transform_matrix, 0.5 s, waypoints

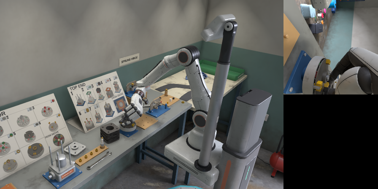R 458 270 77, 24 77 -59, -94 33 5, 2, tips 22 50 176, 22 83 178, 9 64 89, -14 61 79, -31 59 72. Base. Camera -522 1084 875, 64 -63 -43, -68 -73 5
matrix: -0.228 -0.945 0.237 0.458 -0.547 0.325 0.771 0.270 -0.806 0.046 -0.591 0.077; gripper: 0.002; thumb: 0.022 0.050 0.176; index: 0.022 0.083 0.178; middle: 0.009 0.064 0.089; ring: -0.014 0.061 0.079; little: -0.031 0.059 0.072
base: 0.000 0.000 0.000

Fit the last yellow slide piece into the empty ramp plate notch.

matrix: -0.227 -0.945 0.237 0.458 -0.547 0.325 0.771 0.270 -0.806 0.046 -0.590 0.077; gripper: 0.006; thumb: 0.021 0.047 0.176; index: 0.021 0.086 0.178; ring: -0.014 0.062 0.079; little: -0.030 0.059 0.072
